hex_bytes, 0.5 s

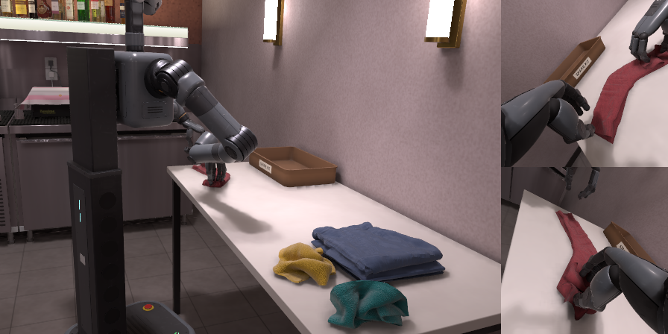R -137 541 1854, 2 100 8, 29 -8 95, 34, tips 17 21 124, 26 72 124, 6 71 124, -15 72 121. L -235 458 2112, 8 100 0, -100 8 4, 28, tips 17 -25 124, 26 -69 125, 6 -69 124, -15 -69 121. Base. Camera 1367, 1 25 97, 100 -4 0

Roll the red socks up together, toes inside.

7FF8167A0BE37F27F69FA7FF7EE7FD8008188008008238007FE827800800800800800800800B5B800800800800800800800800800800800800800800800
